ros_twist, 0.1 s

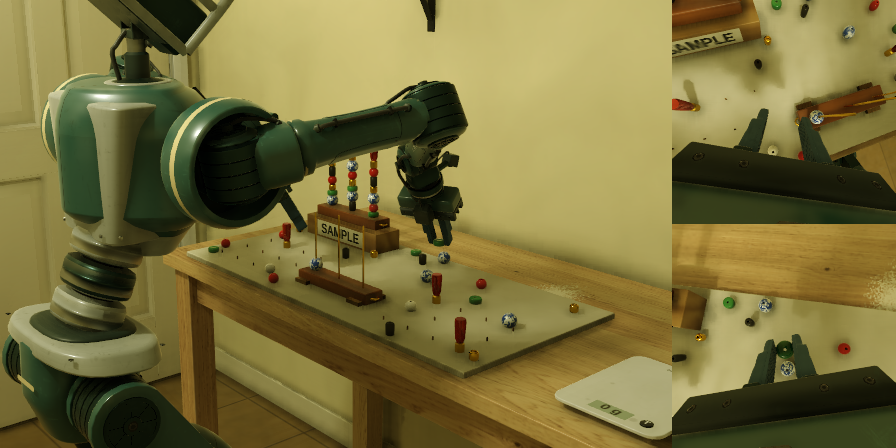R 620 -69 95, 48 17 -86, 36 -93 1, 23. L 434 142 118, 44 -24 -87, -49 -87 0, 43. Base. Camera -619 -1265 590, 61 75 -26, 77 -63 -1

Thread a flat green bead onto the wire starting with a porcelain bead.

right_twist: {linear: {x: -0.196, y: 0.121, z: 0.083}, angular: {x: 0.00, y: 0.00, z: 0.00}}
right_gripper: {position: 0.018}
left_twist: {linear: {x: 0.142, y: 0.198, z: -0.029}, angular: {x: -0.02, y: 0.04, z: -0.14}}
left_gripper: {position: 0.043}
cmd_vel: {linear: {x: 0.000, y: 0.000}, angular: {z: 0.00}}
